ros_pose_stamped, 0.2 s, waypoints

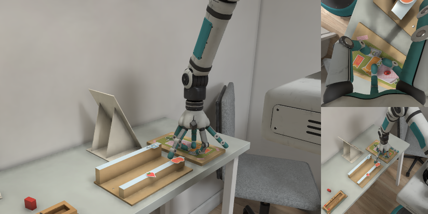R 542 -150 17, -7 5 -100, 94 -32 -9, 39, tips 0 -28 132, 113 -36 129, 17 22 132, -16 22 131, -113 -37 129. Base. Camera -10 630 451, 65 -71 -28, -74 -68 2
pose: {position: {x: 0.5421, y: -0.1496, z: 0.0171}, orientation: {x: -0.813, y: -0.580, z: 0.014, w: 0.044}}
gripper: {position: 0.0394}
thumb: {thumb_x: 0.0000, thumb_y: -0.0280, thumb_z: 0.1324}
index: {index_x: 0.1125, index_y: -0.0364, index_z: 0.1290}
middle: {middle_x: 0.0166, middle_y: 0.0224, middle_z: 0.1321}
ring: {ring_x: -0.0165, ring_y: 0.0218, ring_z: 0.1313}
little: {little_x: -0.1128, little_y: -0.0366, little_z: 0.1292}
base: {forward: 0.0000, left: 0.0000, turn_left: 0.000}

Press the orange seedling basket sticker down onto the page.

pose: {position: {x: 0.5408, y: -0.1484, z: 0.0080}, orientation: {x: -0.813, y: -0.581, z: 0.014, w: 0.046}}
gripper: {position: 0.0402}
thumb: {thumb_x: 0.0000, thumb_y: -0.0279, thumb_z: 0.1324}
index: {index_x: 0.1128, index_y: -0.0365, index_z: 0.1287}
middle: {middle_x: 0.0170, middle_y: 0.0229, middle_z: 0.1323}
ring: {ring_x: -0.0168, ring_y: 0.0230, ring_z: 0.1324}
little: {little_x: -0.1128, little_y: -0.0367, little_z: 0.1292}
base: {forward: 0.0000, left: -0.0001, turn_left: 0.000}
